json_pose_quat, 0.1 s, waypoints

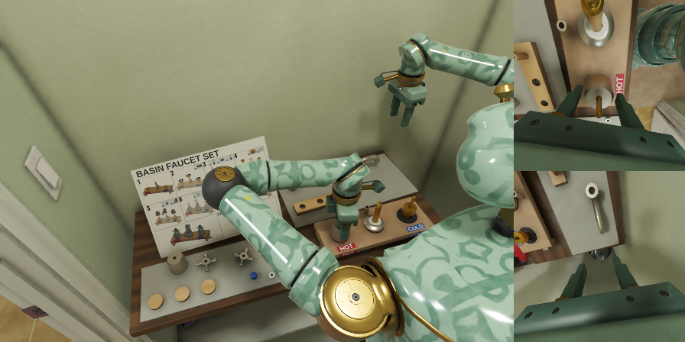R 594 -172 1080, 1 0 -100, 100 1 0, 49. L 359 111 948, 0 0 -100, -97 25 0, 60. Base. Camera -97 381 1675, 71 -9 -70, -23 -97 -10
{"right": {"position": [0.594, -0.172, 1.080], "rotation": [0.003, 0.703, 0.711, 0.001], "gripper": 0.049}, "left": {"position": [0.359, 0.111, 0.948], "rotation": [0.000, -0.611, 0.792, 0.000], "gripper": 0.060}, "base": [0.000, 0.000, 0.000]}

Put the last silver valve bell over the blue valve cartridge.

{"right": {"rotation": [0.003, 0.701, 0.713, 0.002]}, "left": {"position": [0.360, 0.118, 0.967]}}
